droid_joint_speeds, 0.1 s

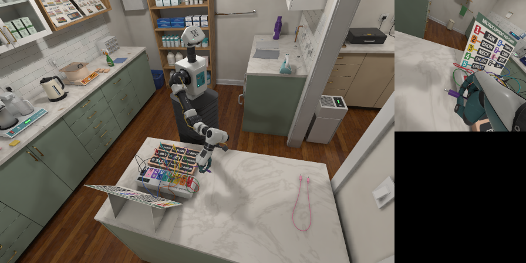R joints 47 16 65 -27 -99 77, 568 -476 985, 11 -4 -99, -5 -100 3, 0, tips 17 38 105, 20 53 108, 7 45 63, -10 42 56, -22 42 51. Torso joints 366. Base. Camera 1056 -900 1898, -57 46 -68, 69 71 -9

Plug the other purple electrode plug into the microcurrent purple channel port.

[0.19, 0.13, 0.33, 0.00, -0.05, -0.22, 0.99, 0.000, 0.000, 0.000, 0.000, 0.000, 0.000, 0.000, 0.000, 0.000, 0.000, 0.000, 0.000, 0.000, 0.000, 0.000, 0.000, 0.000, 0.000, 0.00]
